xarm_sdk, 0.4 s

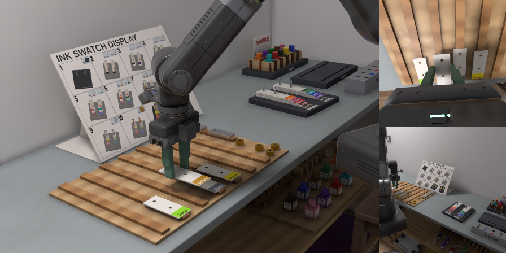R 275 478 68, 0 0 -100, 38 -93 0, 39. Base. Camera -626 911 566, 82 -43 -37, -48 -88 -4
arm.set_servo_cartesian([275.4, 478.2, 68.2, 179.9, -0.3, 22.2])
arm.set_gripper_position(299)
base.move(0.0, 0.0, 0.0)

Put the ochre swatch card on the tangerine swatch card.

arm.set_servo_cartesian([326.0, 409.3, 92.3, 180.2, 0.1, 21.5])
arm.set_gripper_position(222)
base.move(0.0, -0.1, 0.0)
